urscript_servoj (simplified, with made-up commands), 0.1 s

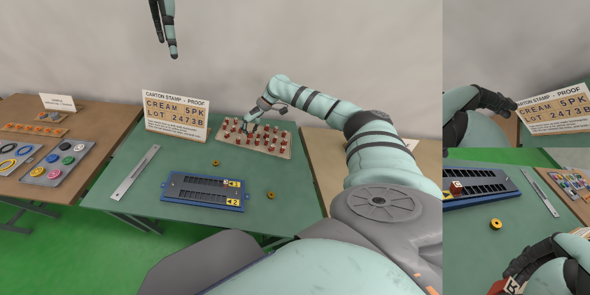R joints 50 70 -46 81 139 -91 -34, 477 -341 116, -14 -6 -99, 23 97 -9, 13, tips 13 26 104, 20 52 105, 5 52 105. L joints 143 31 -96 77 -101 93 -134, 462 -74 471, 0 0 -100, -100 0 0, 81, tips 13 10 103, 20 -89 104, 5 -89 105. Torso joints 297. Base. Head -23 47. Camera 104 -34 571, 58 -26 -77, -39 -92 3
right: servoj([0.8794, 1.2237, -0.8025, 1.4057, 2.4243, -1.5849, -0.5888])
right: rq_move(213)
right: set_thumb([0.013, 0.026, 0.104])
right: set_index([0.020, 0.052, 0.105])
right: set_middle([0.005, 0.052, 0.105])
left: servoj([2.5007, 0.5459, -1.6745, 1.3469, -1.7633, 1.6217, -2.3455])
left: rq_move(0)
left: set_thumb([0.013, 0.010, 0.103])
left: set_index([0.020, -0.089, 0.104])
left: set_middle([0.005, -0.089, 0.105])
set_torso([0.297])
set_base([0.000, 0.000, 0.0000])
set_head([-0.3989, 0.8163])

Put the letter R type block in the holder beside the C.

right: servoj([0.9884, 1.1544, -0.9145, 1.5092, 2.5252, -1.7986, -0.5968])
right: rq_move(255)
right: set_thumb([0.014, 0.040, 0.099])
right: set_index([0.019, 0.045, 0.103])
right: set_middle([0.005, 0.045, 0.102])
left: servoj([2.5010, 0.5469, -1.6740, 1.3489, -1.7636, 1.6212, -2.3439])
left: set_middle([0.005, -0.090, 0.105])
set_base([0.000, 0.000, 0.0001])
